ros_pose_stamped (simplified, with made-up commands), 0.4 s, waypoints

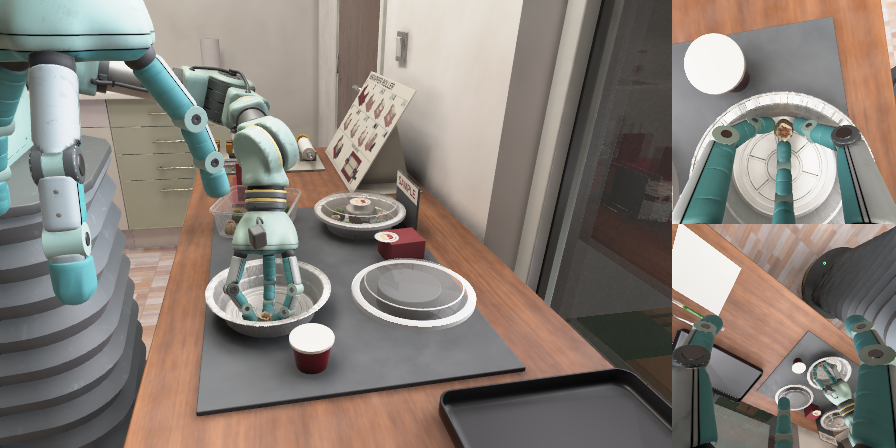R 270 -361 314, 0 0 -100, 0 100 0, 142, tips 0 -82 147, 71 41 147, -71 41 147. L 400 -99 32, -10 -40 -91, -95 -22 20, 25, tips 0 20 147, 18 -10 147, -18 -10 147. Base. Camera 331 -656 425, 27 87 -41, 96 -29 2
right_pose: {position: {x: 0.2697, y: -0.3606, z: 0.3136}, orientation: {x: 0.000, y: -1.000, z: 0.000, w: 0.002}}
right_gripper: {position: 0.1421}
right_thumb: {thumb_x: 0.0000, thumb_y: -0.0818, thumb_z: 0.1467}
right_index: {index_x: 0.0707, index_y: 0.0408, index_z: 0.1467}
right_middle: {middle_x: -0.0707, middle_y: 0.0408, middle_z: 0.1467}
left_pose: {position: {x: 0.4000, y: -0.0987, z: 0.0325}, orientation: {x: 0.777, y: -0.594, z: 0.083, w: 0.193}}
left_gripper: {position: 0.0251}
left_thumb: {thumb_x: 0.0000, thumb_y: 0.0205, thumb_z: 0.1468}
left_index: {index_x: 0.0178, index_y: -0.0102, index_z: 0.1468}
left_middle: {middle_x: -0.0179, middle_y: -0.0103, middle_z: 0.1468}
base: {forward: 0.0000, left: 0.0000, turn_left: 0.000}

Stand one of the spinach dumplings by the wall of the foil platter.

right_pose: {position: {x: 0.2696, y: -0.3607, z: 0.3136}, orientation: {x: 0.000, y: -1.000, z: -0.001, w: 0.002}}
left_pose: {position: {x: 0.4069, y: -0.0740, z: 0.1096}, orientation: {x: 0.791, y: -0.576, z: 0.085, w: 0.187}}
left_gripper: {position: 0.0262}
left_thumb: {thumb_x: 0.0000, thumb_y: 0.0203, thumb_z: 0.1464}
left_index: {index_x: 0.0182, index_y: -0.0105, index_z: 0.1469}
left_middle: {middle_x: -0.0182, middle_y: -0.0106, middle_z: 0.1470}
base: {forward: -0.0001, left: 0.0000, turn_left: 0.000}
